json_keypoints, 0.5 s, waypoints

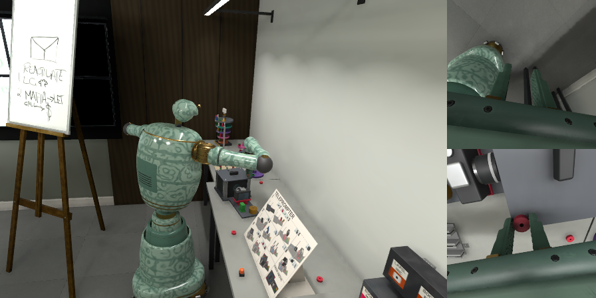R 417 -315 156, 0 0 -100, 46 89 0, 24. L 333 357 53, -1 0 -100, 98 -18 -1, 32. Base. Camera -947 -1205 919, 73 59 -35, 64 -77 4
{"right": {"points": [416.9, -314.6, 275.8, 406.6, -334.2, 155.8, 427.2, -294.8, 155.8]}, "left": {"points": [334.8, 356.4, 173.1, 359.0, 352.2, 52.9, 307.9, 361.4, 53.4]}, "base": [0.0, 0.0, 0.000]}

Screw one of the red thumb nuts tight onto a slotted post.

{"right": {"points": [418.1, -313.8, 275.7, 392.9, -329.7, 155.7, 443.0, -297.6, 155.7]}, "left": {"points": [334.7, 356.8, 172.9, 359.1, 352.5, 52.7, 308.1, 361.7, 53.2]}, "base": [0.0, -0.2, 0.000]}
